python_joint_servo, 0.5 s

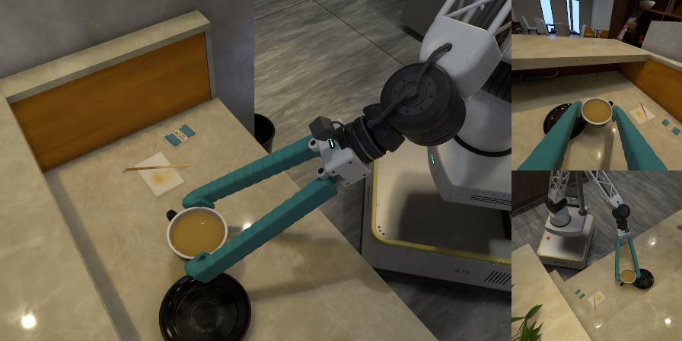R joints -58 19 112 -78 31 -76, 725 690 906, 73 24 -63, 32 -95 1, 102. Torso joints 187. Camera 557 1057 1570, 12 -61 -78, -98 -19 0
arm.servo_j([-1.019, 0.327, 1.946, -1.368, 0.535, -1.321])
arm.gripper.move(0.102)
torso.move(0.187)

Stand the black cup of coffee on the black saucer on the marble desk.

arm.servo_j([-0.987, 0.337, 1.936, -1.488, 0.255, -1.443])
arm.gripper.move(0.085)
